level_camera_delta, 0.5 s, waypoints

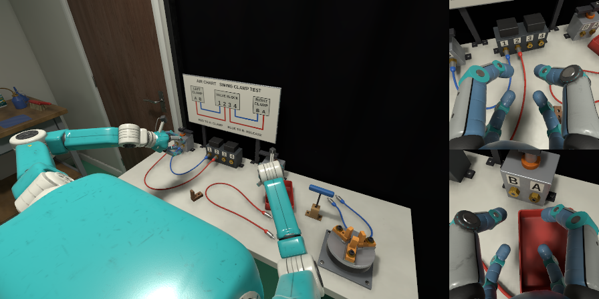R 161 612 713, 15 68 72, 58 53 -62, 58, tips 0 -36 123, 35 0 123, 0 35 123, -35 0 123. L -206 501 799, 62 54 56, 75 -61 -24, 37, tips 0 25 123, 25 0 123, 0 -25 123, -25 0 123. Base. Camera 719, -2 55 83, 100 4 0

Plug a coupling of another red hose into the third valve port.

R495536509500496500468t500510500i491500500m500491500r509500500 L500500500i500500500m500500500r500500501 B500500500
